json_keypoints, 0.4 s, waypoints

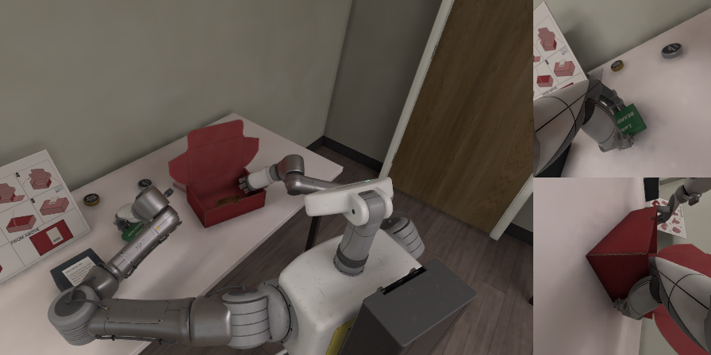R 686 -122 803, 69 -8 -72, 6 100 -5, 3, tips 17 42 133, 25 61 134, 7 62 134, -11 63 130. L 655 331 806, 6 -8 -100, -82 -57 -1, 47, tips 13 -19 134, 24 -82 136, 6 -82 135, -11 -82 131. Base. Camera -258 470 1748, 64 -45 -62, -52 -85 9
{"right": {"points": [603.4, -112.7, 889.9, 685.0, -133.7, 803.6, 686.5, -110.4, 802.5], "thumb": [17.3, 42.0, 132.7], "index": [25.2, 61.1, 133.7], "middle": [7.1, 62.0, 134.2], "ring": [-11.3, 62.6, 130.2]}, "left": {"points": [647.5, 340.2, 925.5, 627.4, 311.8, 805.9, 682.4, 350.3, 806.3], "thumb": [13.3, -18.7, 134.1], "index": [24.5, -82.0, 135.5], "middle": [6.4, -82.2, 135.5], "ring": [-11.3, -82.1, 131.2]}, "base": [0.0, 0.0, 0.000]}

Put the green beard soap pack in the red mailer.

{"right": {"points": [601.9, -113.9, 887.9, 684.8, -132.6, 802.6, 686.2, -112.7, 801.9], "thumb": [20.3, 79.9, 110.8], "index": [22.3, 44.3, 125.8], "middle": [6.0, 50.1, 128.3], "ring": [-11.5, 57.6, 128.5]}, "left": {"points": [645.1, 316.0, 985.6, 630.2, 295.4, 865.3, 675.9, 322.1, 866.8], "thumb": [14.1, -35.9, 130.9], "index": [23.8, -72.3, 134.1], "middle": [6.3, -76.4, 134.3], "ring": [-11.3, -79.9, 131.5]}, "base": [0.1, 0.5, 0.000]}
